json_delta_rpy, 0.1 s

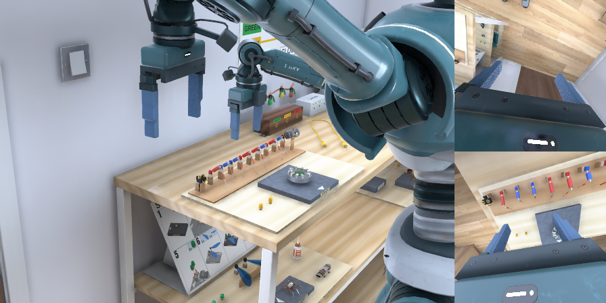R 506 -272 167, 0 1 -100, -16 -99 -1, 87. L 370 265 372, 0 0 -100, 0 100 0, 110. Base. Camera -93 944 647, 44 -82 -37, -87 -49 3

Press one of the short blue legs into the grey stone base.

{"right": {"position": {"x": 4.3, "y": 2.2, "z": -0.1}, "rotation": {"roll": 0.0, "pitch": 0.0, "yaw": -0.2}, "grip": 0.42}}
